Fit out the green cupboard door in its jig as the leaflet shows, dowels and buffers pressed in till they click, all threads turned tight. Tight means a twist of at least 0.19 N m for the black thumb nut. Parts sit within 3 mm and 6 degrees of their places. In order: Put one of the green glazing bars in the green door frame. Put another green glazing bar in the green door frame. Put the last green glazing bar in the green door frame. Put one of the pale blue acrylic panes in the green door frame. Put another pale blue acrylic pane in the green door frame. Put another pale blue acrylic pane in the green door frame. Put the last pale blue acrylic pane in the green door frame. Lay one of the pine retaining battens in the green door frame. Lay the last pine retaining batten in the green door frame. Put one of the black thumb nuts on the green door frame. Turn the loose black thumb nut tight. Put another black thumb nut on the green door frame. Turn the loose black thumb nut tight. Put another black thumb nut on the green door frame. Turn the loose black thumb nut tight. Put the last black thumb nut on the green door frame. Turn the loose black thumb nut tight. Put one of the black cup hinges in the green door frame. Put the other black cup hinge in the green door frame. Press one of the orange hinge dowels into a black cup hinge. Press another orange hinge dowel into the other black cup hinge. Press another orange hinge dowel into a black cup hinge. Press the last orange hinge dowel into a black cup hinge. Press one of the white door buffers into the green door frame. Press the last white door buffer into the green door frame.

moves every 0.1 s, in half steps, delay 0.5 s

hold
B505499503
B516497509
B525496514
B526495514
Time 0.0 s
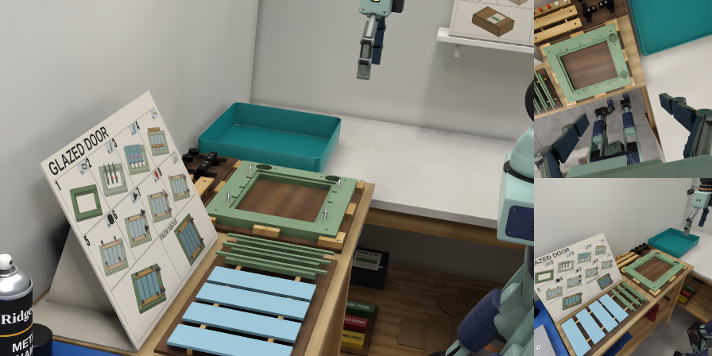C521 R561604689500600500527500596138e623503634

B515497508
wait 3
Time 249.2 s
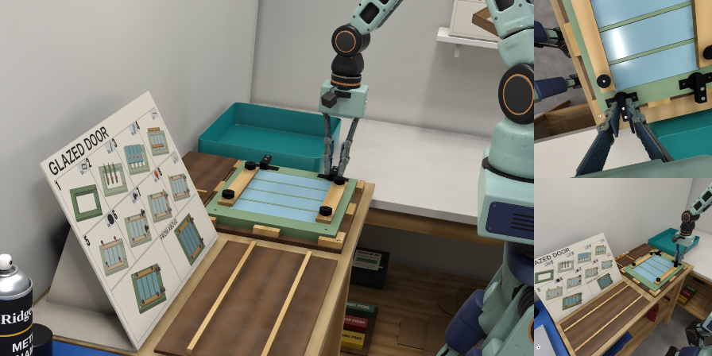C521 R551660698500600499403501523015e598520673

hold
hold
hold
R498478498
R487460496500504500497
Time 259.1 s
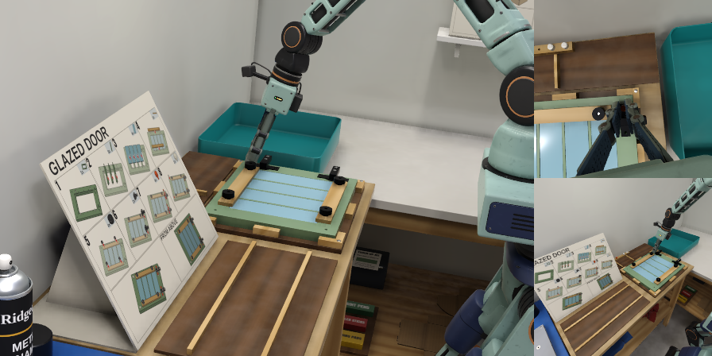C521 R506660707472596501506500600011e580531674

R500502500
hold
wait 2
R500480500
R493462495
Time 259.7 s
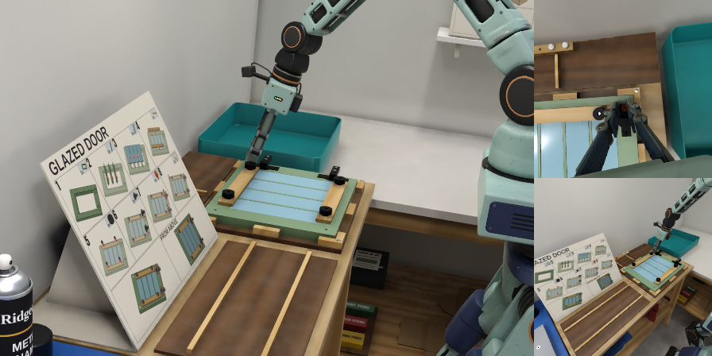C521 R506660706472596501505501600022e580531674

R467464471500502500503
R441480444500506500500
R424490428500508500500
R422496429502508500500
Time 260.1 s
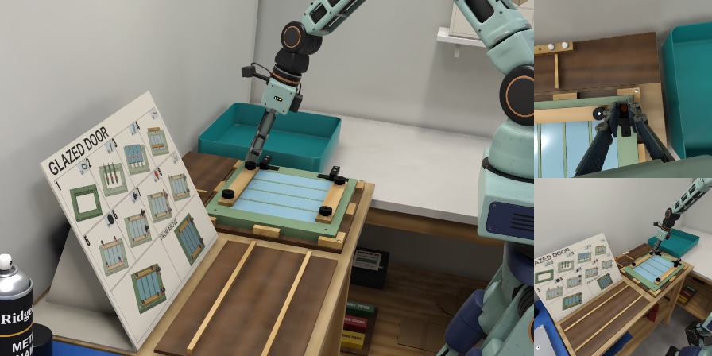C521 R507660706472596500506501600019e580532674

R422500427502508500500
R422502425500506500500
R422502425500506500500
R420500427500508500500
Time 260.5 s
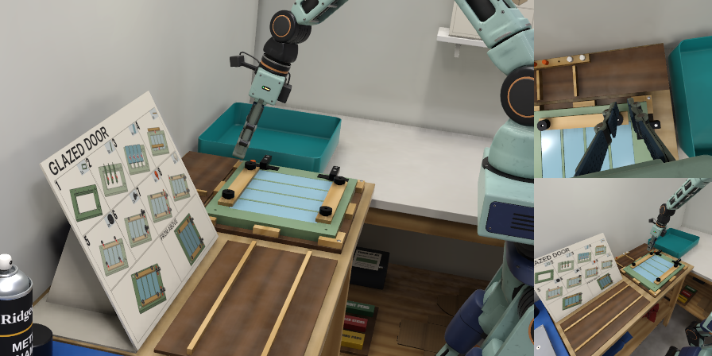C521 R498653698472596501508501600022e578529668

R422500427500508500500
R424500428500508500500
R427500430500506502500
R434504435500506502500
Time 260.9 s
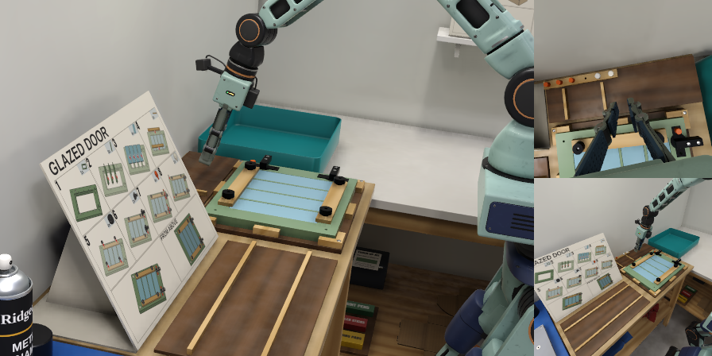C521 R480653682473596503514501599022e567533656

R453518457
R472528474500502502500
R489522492
R498510498
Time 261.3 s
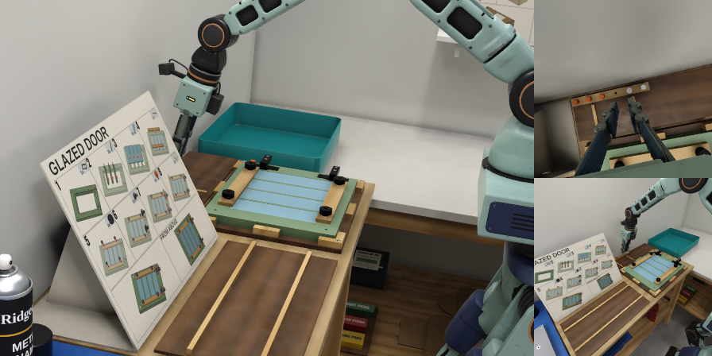C521 R463653666474596505520501598022e557540645

R500502502500500500500
R500502500
hold
hold
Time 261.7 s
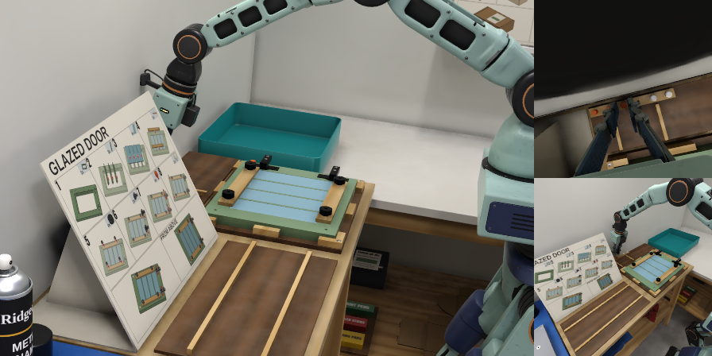C521 R454658657474596506523500597022e550549638

hold
hold
hold
R500510502
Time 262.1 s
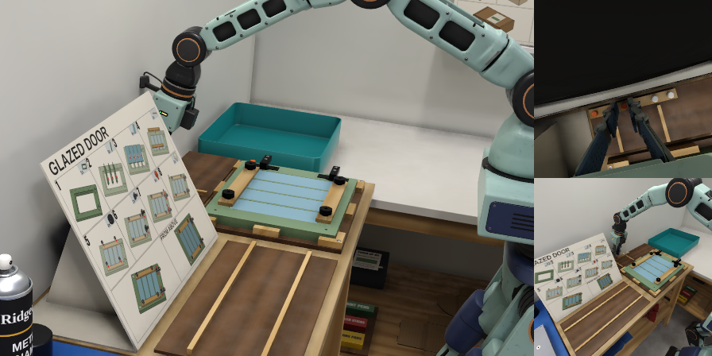C521 R454658657474596506523500597022e549550638

R500520502
R500524500
R500520500
R500512500
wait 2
R500500500500500500478
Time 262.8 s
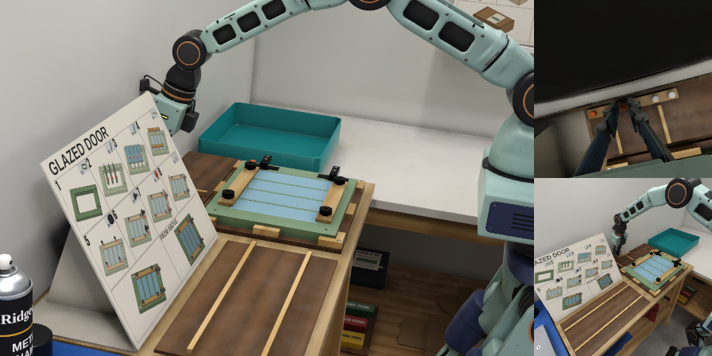C521 R454660657474596506523500597022e549551638

hold
hold
hold
hold
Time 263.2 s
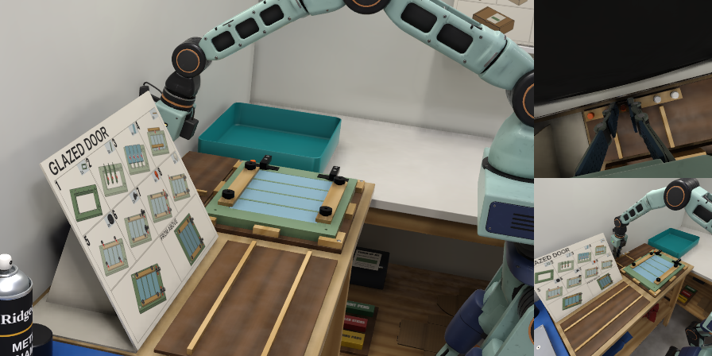C521 R454663657474596506523500597022e548553639

hold
hold
hold
hold
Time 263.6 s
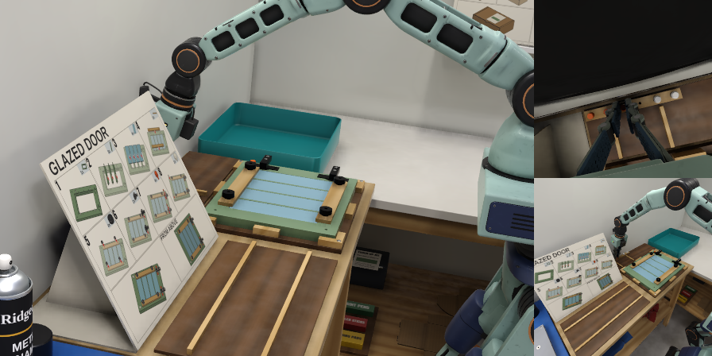C521 R454663657474596506523500597012e548553639

hold
R500480500
R504458501
R524442511
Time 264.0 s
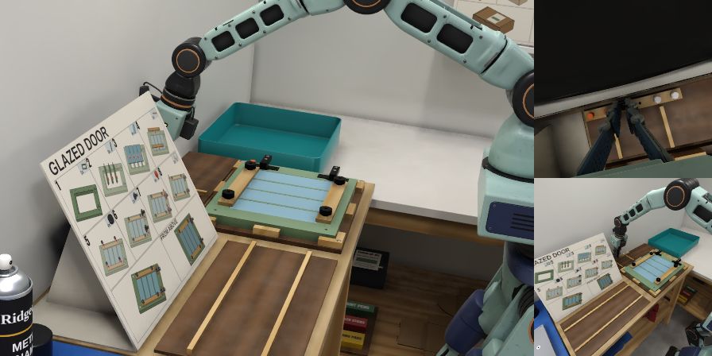C521 R454663657474596506523500597011e548553639

R546440523500498500500
R570460534500496500500
R587484539500494498500
R595498540500494498500
R595500542500494498500
